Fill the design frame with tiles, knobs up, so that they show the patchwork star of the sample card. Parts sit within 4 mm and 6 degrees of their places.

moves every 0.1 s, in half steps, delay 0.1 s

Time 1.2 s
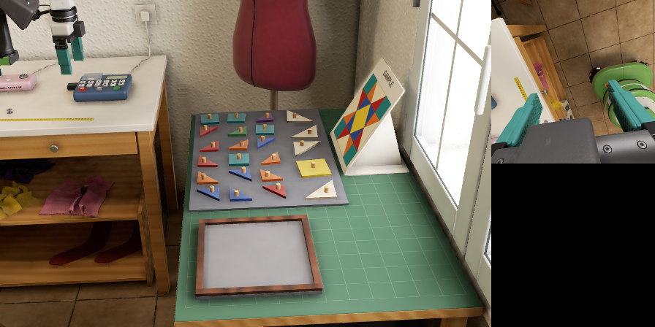C531 R377654646500600500493500400094e296609639

hold
R500494500
R500482500e500484500
R500468500e500466500
R500454500e500456500
R500448500e501454498
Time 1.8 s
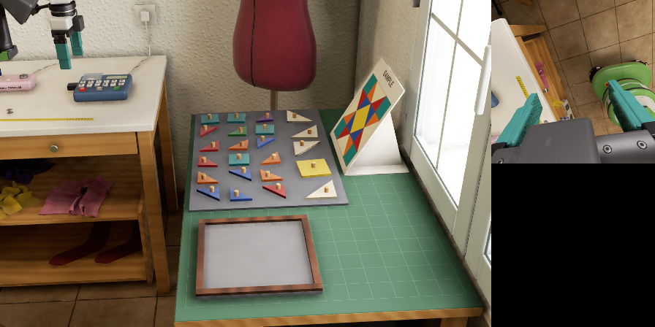C531 R377649646500600500493500400094e296605639

R500452500e501458498
R498462499e500462500
R498462499e500462500
R500460500e500462500
R500462500e500462500
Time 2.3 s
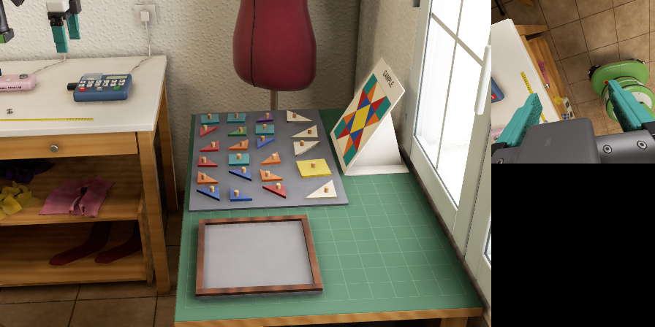C531 R377637646500600500493500400094e296594639

R500462500e500462500
R500464500e500462500
R500468500e499466502
R500480500e499474502
R500494500
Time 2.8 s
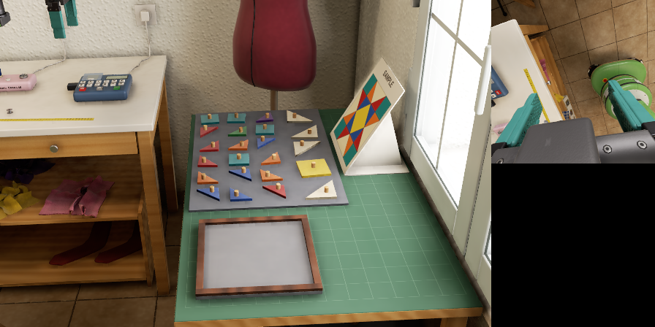C531 R377628646500600500493500400094e296585639

hold
hold
hold
hold
hold
B503502501
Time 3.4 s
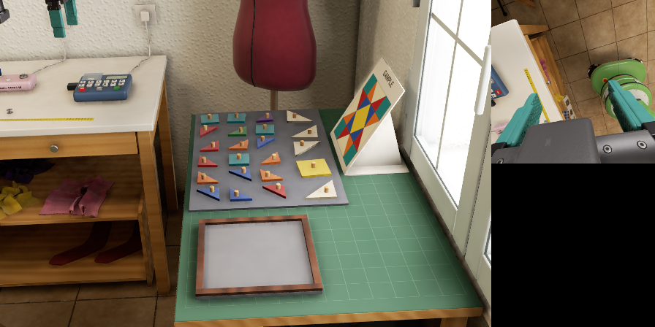C531 R377628646500600500493500400094e296583639

B508505502
B513508503
B518511504
B523513505
B528516505
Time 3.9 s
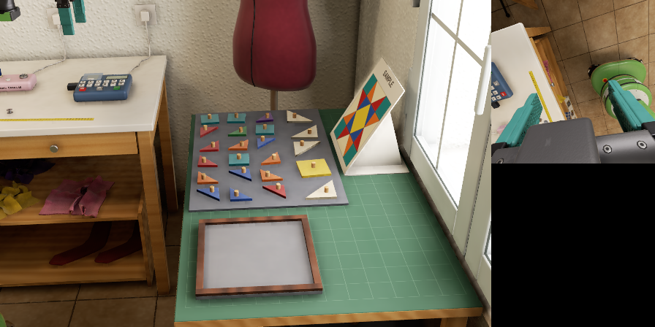C531 R383628651500600500495500400094e301583643

B532519506
B535521508
B539523509
B541525509
B543526509
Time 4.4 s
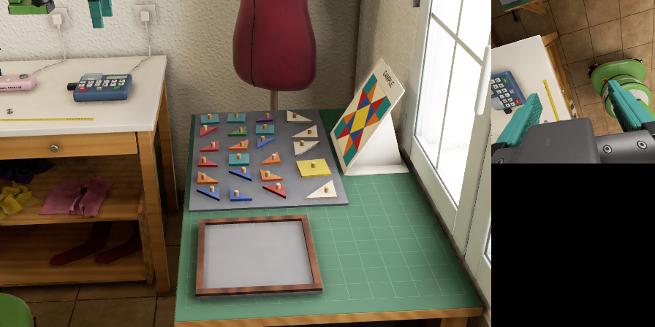C531 R400628665500600500497500400094e317583654

B545526509
B545527509
B545527510
B544526510
B543526509
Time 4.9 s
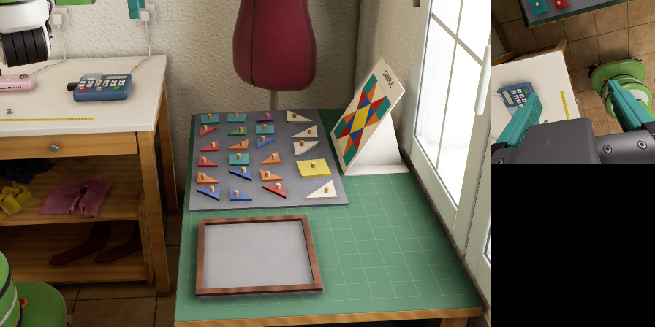C531 R421628684500600500501500400094e339583670

B541525508
B538523508
B535521508
B532518507
B528516506
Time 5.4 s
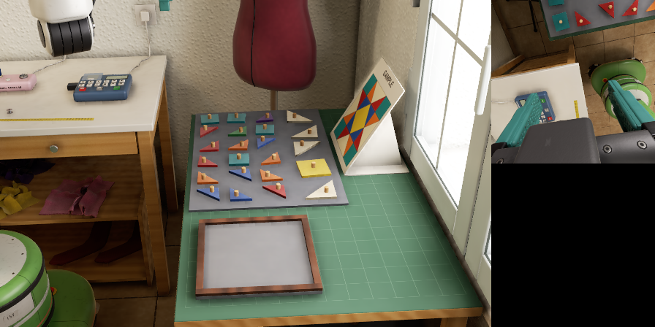C531 R439628701500600500504500400094e358583684

B523514505
B517511503
B512507502
B507504502
hold
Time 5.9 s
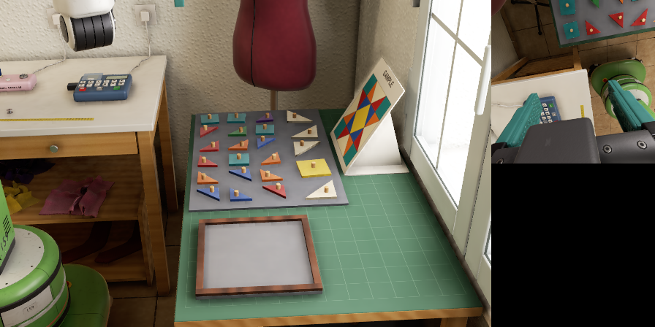C531 R447628709500600500505500400094e367583692

hold
hold
hold
hold
R503518500500500500460
R507540498500502500460
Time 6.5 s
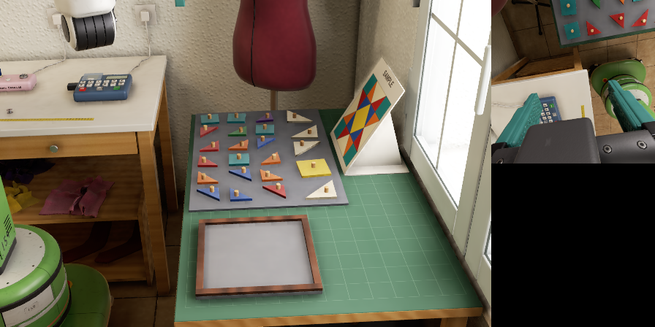C531 R448628710500600500506500400094e368583693

R513568498500504500460
R515588497500504500460e510542516
R520604498500504500460e511548518
R521608497500506500460e516556519
R521610497500506500465e519564518
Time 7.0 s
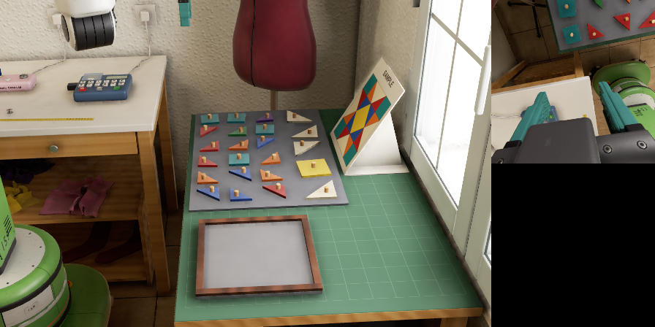C531 R451647709500600500503500400065e370593697

R520610496500506500500e518562516
R520610496501506498500e518560513
R521612497501506498500e519564511
R521612497500506500500e525564511
R521610497500506500500
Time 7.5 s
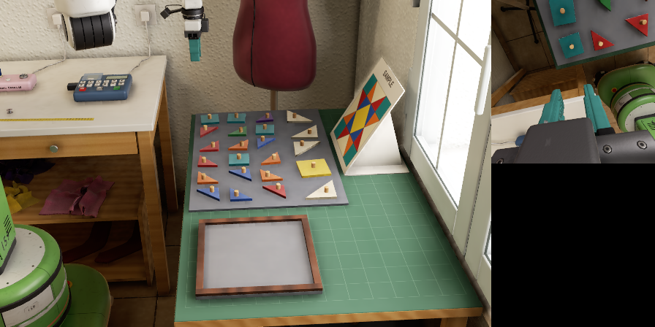C531 R456676709500600500497500400030e375609701

R520610498501506498500
R521608497501504498500e527560502
R520604496500504500500
R518592497500504500500
R513572498501504498500
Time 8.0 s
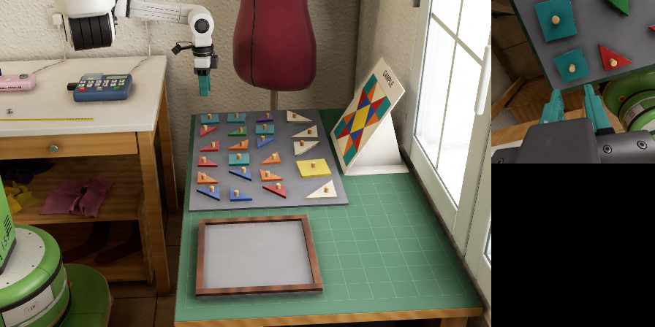C531 R462705708500600500492500400030e382626702

R508546499
R503522500
hold
R500500500
hold
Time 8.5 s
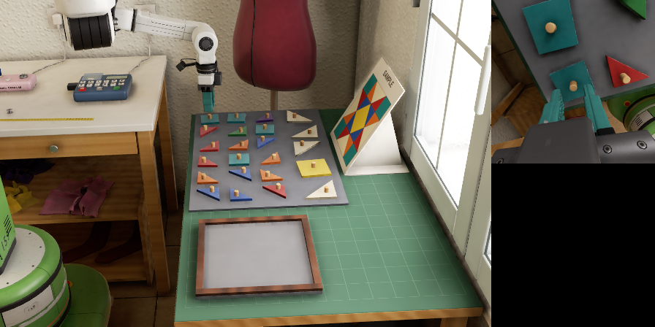C531 R464717708500600500491500400030e385633701

hold
hold
hold
R500498500
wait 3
R500516500499502502500
R498534499
R498538499
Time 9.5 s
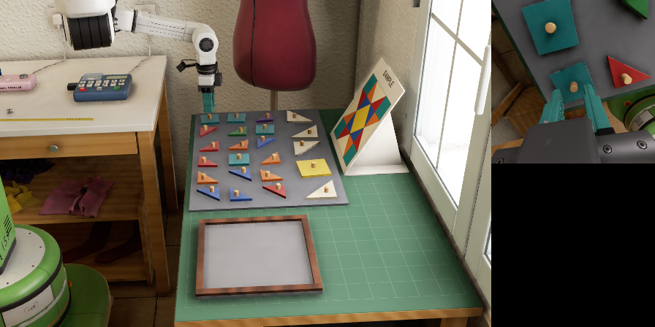C531 R464719708500600500490500401030e386634701

R500528500501500498470e504510498
R500518500
R500508500
hold
R500500500
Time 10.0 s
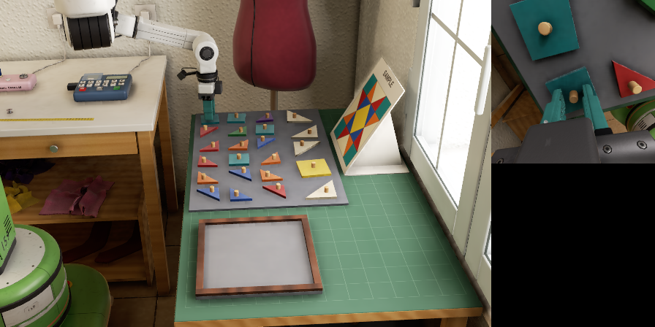C531 R464724708500600500490500401022e387637700

hold
hold
hold
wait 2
R498484499
R500468497
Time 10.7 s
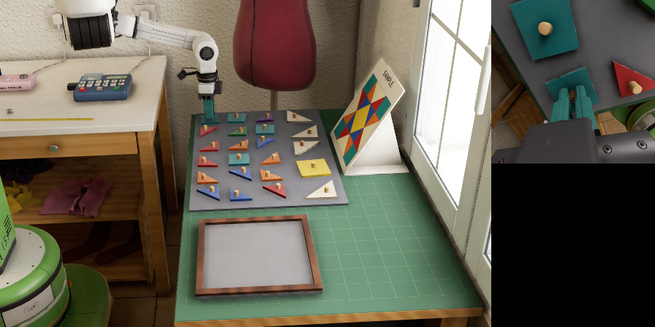C531 R464724708500600500490500401010e387637700

R501456490
R501456474499500502500
R503464450
R507476427
R509488406e516496503
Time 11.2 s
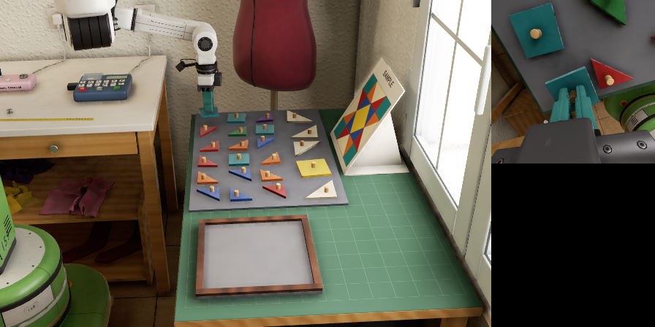C531 R464714700500600500490500400010e385633701

R510496393500502500500e523500504
R509500387e531508503
R509500384
R509498384
R509498384499502502500
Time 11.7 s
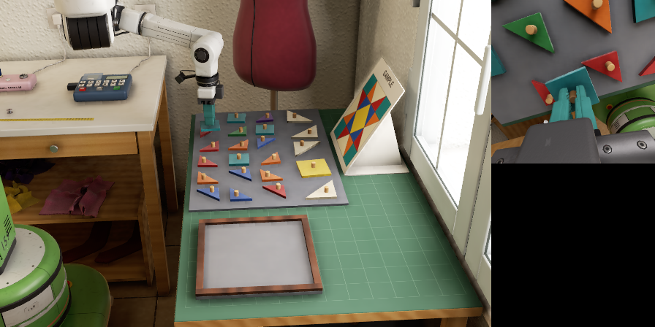C531 R467713672500600500489500401010e391634702

R509500387
R509500387500502500500
R509500387e583532486
R509498384
R509498384499502502500
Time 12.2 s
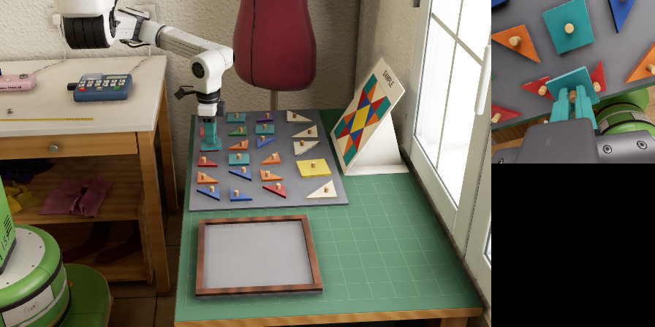C531 R469713642500600501488500401010e409642700

R509500387
R509500387
R509500387
R509498384498502499500
R509500384
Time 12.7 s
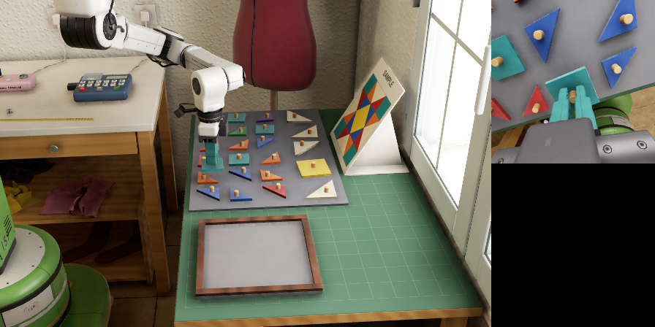C531 R472713612499600500487500401010e435654689

R509500387e595534413
R509500387500502500500
R509500387e593510403
R508500386e591496399
R511498386e579498394
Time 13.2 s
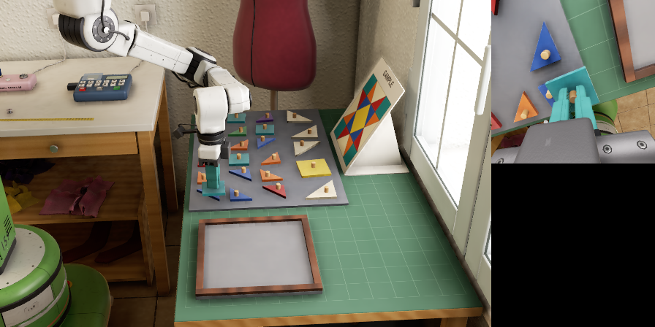C531 R474714581499600500486500401010e460663665

R511498386498502499500e562508390
R509500387e549510387
R509500387e540506387
R509500387e535500388
R511500386498502499500
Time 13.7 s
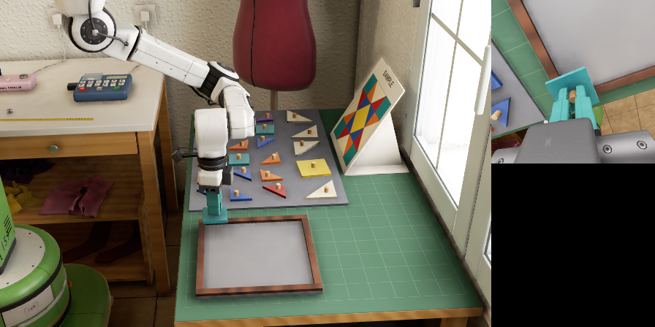C531 R477713551499600500485500401010e477664636

R511500386
R509502387
R509504390e511482394
R511506397498502499500
R510506411
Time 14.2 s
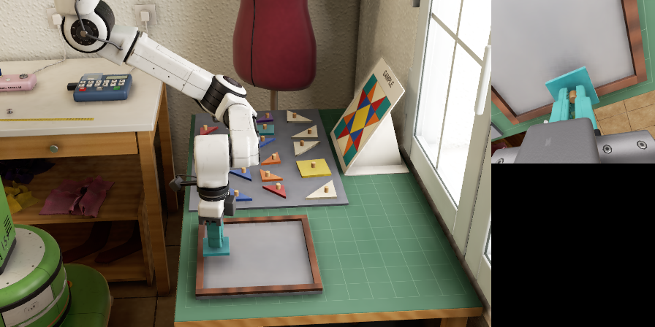C531 R479714522499600501484500401010e482661607

R508508428
R507508451
R507506470
R503504487
hold
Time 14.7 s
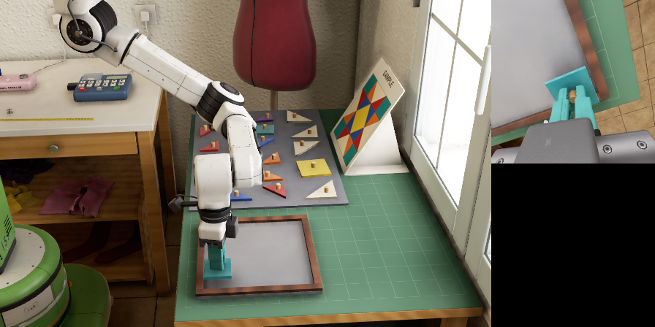C531 R480716507500600500483500401010e481659590

R500500500
hold
hold
R498512499500502500500
R497524500
R497528500
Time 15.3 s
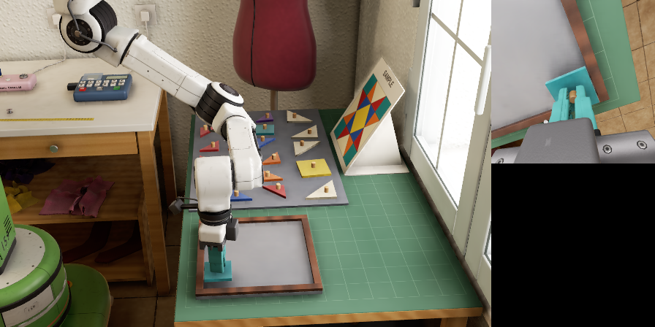C531 R480718507500600500482500402010e480659590

R500522500
R498516499
R497510497
R497506497
R498502499500500500510
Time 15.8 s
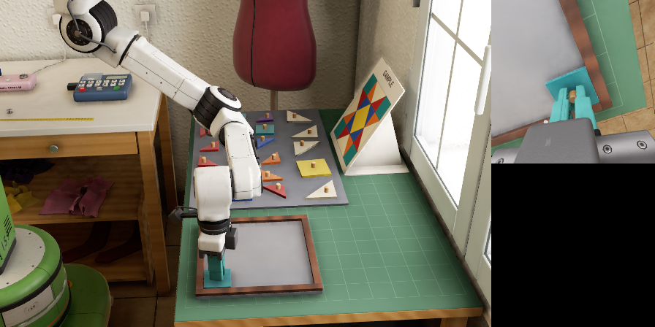C531 R480723506500600500482500402010e479662589

R498500499
hold
hold
hold
hold
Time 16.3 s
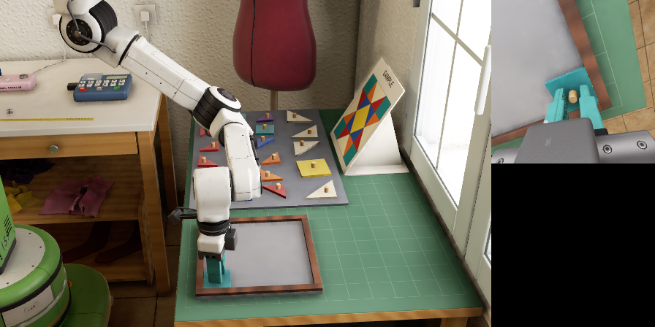C531 R479723506500600500482500402020e478662589

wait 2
R500484500e507486498
R500468503
R501458511
R502458525502502501509
R504470548
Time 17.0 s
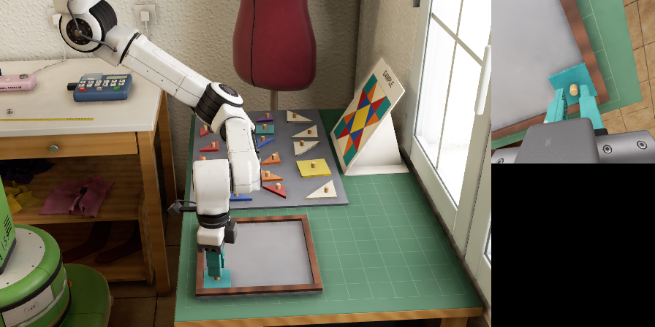C531 R479718507500600500482500402020e480659590

R504488569
R506500589500502500500e507512587
R507500600e504510600
R507498609e497510605
R507498609e489510606
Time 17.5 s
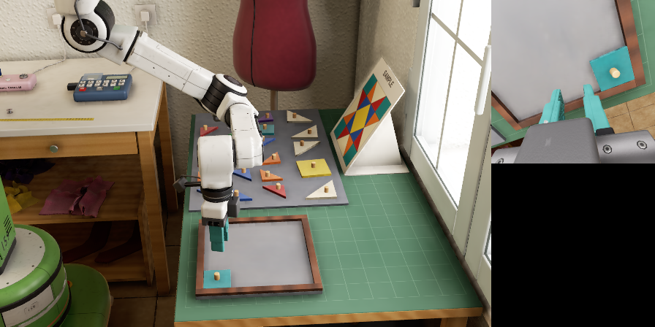C531 R481714526500600500481500402029e482661609

R509500610502502501500e483506606
R509500610e479502605
R509500610e472498604
R507500609500502500500e467492603
R507500609
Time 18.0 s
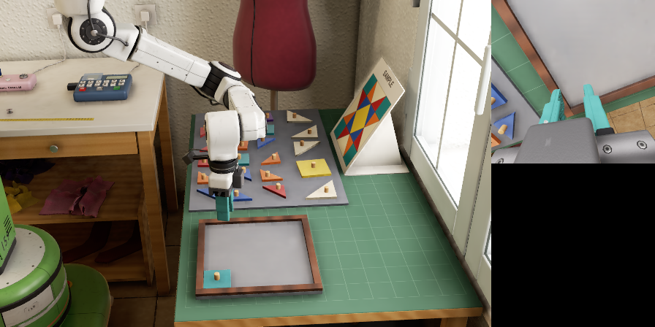C531 R483714555500600500480500402029e477662637

R510500608
R510498608503502500500
R507498609
R507500609502502501500e443474588
R507500609e439470584
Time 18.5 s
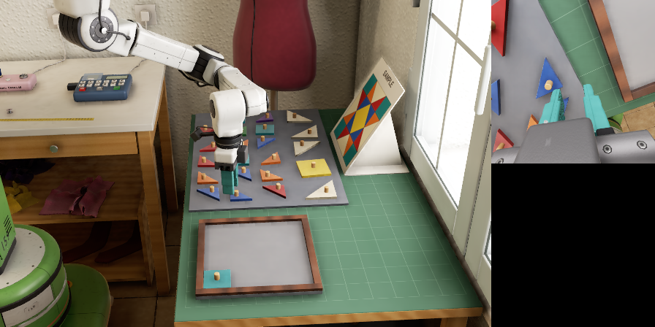C531 R485714584500600500478500403029e464659663

R510500608e436470579
R509500607500502500500
R507500609
R506500607
R509502604
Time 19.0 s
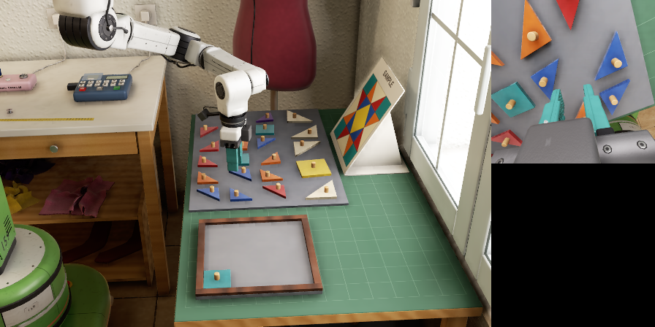C531 R487714612500600500476500403029e446652684

R508506599502502501500e441472542
R506508586e452474532
R504508569500502500500
R504506548
R504506529
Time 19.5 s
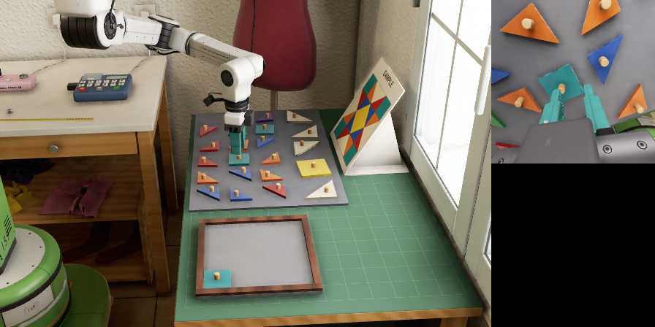C531 R489716636500600500475500403029e431646694

R501502514
hold
hold
hold
R500518497
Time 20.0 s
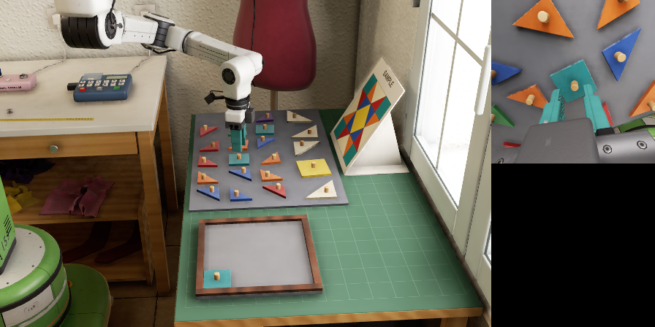C531 R489717640500600500475500403029e429646695

R498534496
R500538497
R498528499501500498470
R500518500
R500508500500500500500
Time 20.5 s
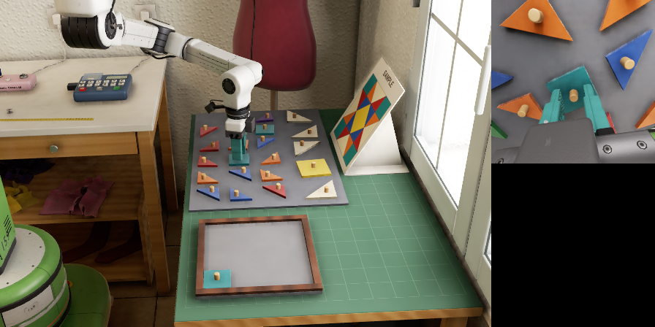C531 R489724640500600501475501403029e429649693

R500502500
hold
hold
hold
hold
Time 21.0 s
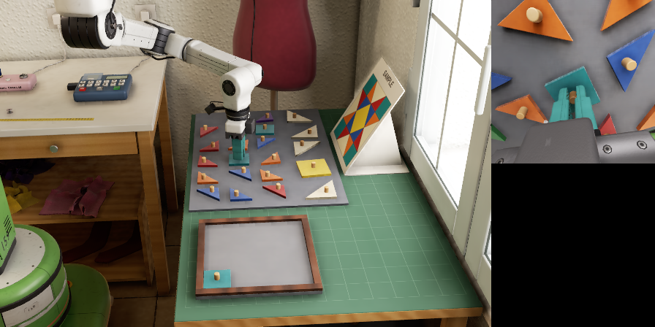C531 R489725640500600500475500403010e429650693

R500500500
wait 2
R500484500
R500468497
R502458488
R507456477e524480499
R513464454e543488489
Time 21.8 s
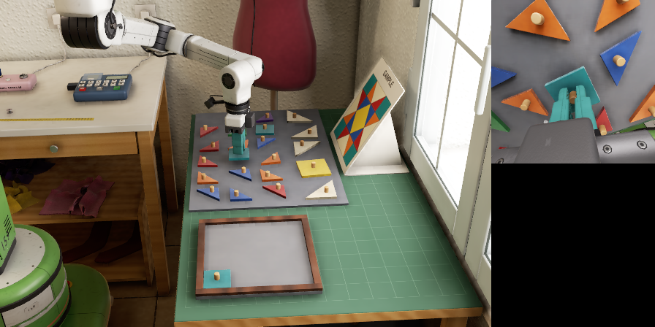C531 R490718638500600500475500403010e429648694

R519476432e560500475
R523488412e575512461
R526494401e582518449
R527500394e585520441
R528500393e583518434
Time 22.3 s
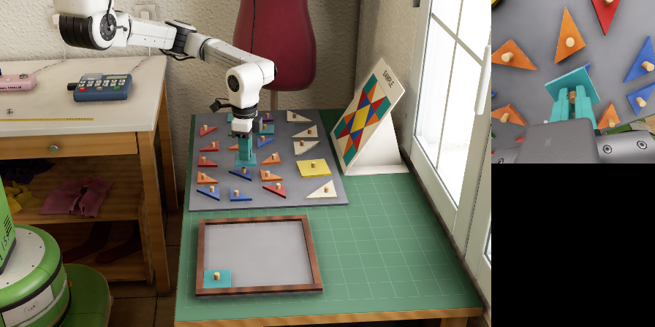C531 R495714617500600501475500403010e446648686

R528500393498498499500e578518427
R527500394e573514423
R527498394
R528498396
R528500396
